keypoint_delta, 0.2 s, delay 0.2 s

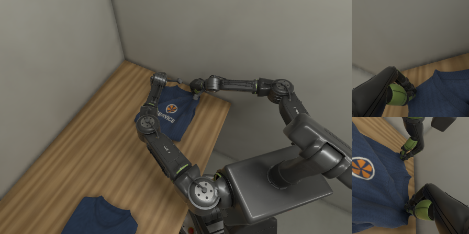R 164 922 690, 11 99 9, -66 0 75, 0, tips 14 49 124, 22 50 126, 2 47 125, -12 47 121, -28 49 110. L -29 923 742, -1 100 6, 2 6 -100, 0, tips 15 -42 124, 22 -48 125, 4 -52 126, -13 -47 122, -28 -48 109. Base. Camera 984, 5 87 50, 100 -5 0

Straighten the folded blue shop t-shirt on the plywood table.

R498504500512498506506498513t506532482i496479490m503490494r500501500l500500500 L496501511499499512500497512t505464480i497519490m501513493r500500500l500500500 B500500500
